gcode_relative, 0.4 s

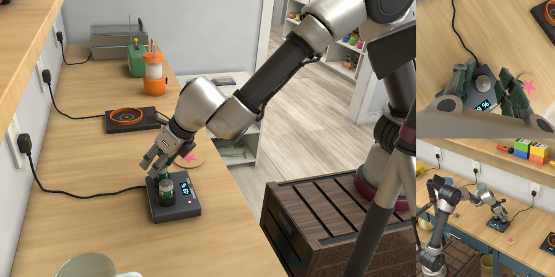R 392 567 98, 39 35 -85, 67 -74 1, 52. Camera -301 655 596, 81 -26 -52, -28 -96 4

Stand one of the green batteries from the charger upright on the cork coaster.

G91 G1 X0.2 Y0.5 Z-5.0
